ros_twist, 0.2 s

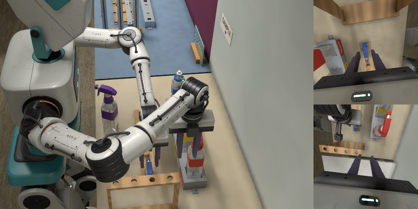R 479 -280 327, 0 0 -100, 100 -3 0, 36. L 380 -132 100, 0 0 -100, -100 1 0, 44. Base. Camera 268 -1012 1241, 11 72 -68, 99 -13 2

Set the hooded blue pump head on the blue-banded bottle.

right_twist: {linear: {x: 0.000, y: 0.000, z: 0.000}, angular: {x: 0.00, y: 0.00, z: 0.00}}
right_gripper: {position: 0.036}
left_twist: {linear: {x: 0.006, y: -0.003, z: -0.110}, angular: {x: 0.00, y: 0.00, z: 0.00}}
left_gripper: {position: 0.044}
cmd_vel: {linear: {x: 0.000, y: 0.000}, angular: {z: 0.00}}
